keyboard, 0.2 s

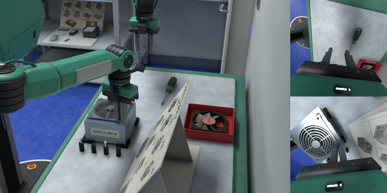R -81 677 1005, 0 100 1, 82 0 -57, 8. L -5 596 1367, 0 100 0, 98 0 -22, 42. Base. Camera 795, 0 52 86, 100 0 0

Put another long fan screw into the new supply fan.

R> e24 x8
